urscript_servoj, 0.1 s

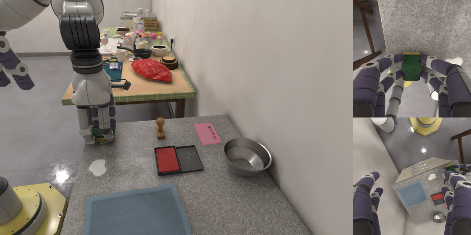R joints 128 26 -106 80 -57 97 138, 715 -206 1176, 0 0 -100, -6 100 0, 202, tips 30 -117 235, 29 116 235, -29 116 235, -29 -116 235. L joints 120 14 -126 85 -56 69 -11, 743 100 896, -1 0 -100, 41 -91 0, 47, tips 29 36 234, 29 -37 234, -29 -37 234, -29 35 234. Torso joints 534. Camera 1126 -366 1352, -19 80 -57, 97 26 4
servoj([2.2320, 0.4570, -1.8569, 1.4013, -1.0013, 1.7010, 2.4034]) # right
rq_move(0) # right
set_thumb([0.030, -0.117, 0.235]) # right
set_index([0.029, 0.116, 0.235]) # right
set_middle([-0.029, 0.116, 0.235]) # right
set_ring([-0.029, -0.116, 0.235]) # right
servoj([2.0982, 0.2430, -2.1937, 1.4828, -0.9701, 1.2047, -0.1855]) # left
rq_move(196) # left
set_thumb([0.029, 0.036, 0.234]) # left
set_index([0.029, -0.037, 0.234]) # left
set_middle([-0.029, -0.037, 0.234]) # left
set_ring([-0.029, 0.035, 0.234]) # left
set_torso([0.534])

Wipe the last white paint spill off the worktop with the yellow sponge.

servoj([2.2313, 0.4580, -1.8563, 1.4012, -1.0013, 1.6996, 2.4024]) # right
servoj([2.0771, 0.2018, -2.1821, 1.4337, -0.9696, 1.2057, -0.1824]) # left
rq_move(214) # left
set_thumb([0.029, 0.034, 0.233]) # left
set_index([0.029, -0.033, 0.233]) # left
set_middle([-0.029, -0.032, 0.233]) # left
set_ring([-0.029, 0.032, 0.233]) # left
